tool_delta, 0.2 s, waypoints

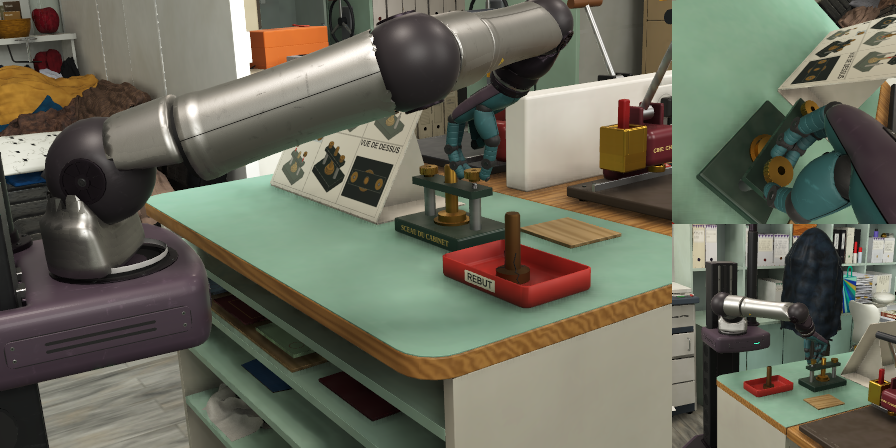R 189 265 1208, 0 100 -1, -65 1 76, 22, tips 15 28 124, 24 65 125, 6 65 125, -10 43 56, -22 42 51. Camera 382, -2 27 96, 100 7 0

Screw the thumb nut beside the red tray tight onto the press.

R500500506500499502486t501518495i499490497m500492497r500500500l500500500
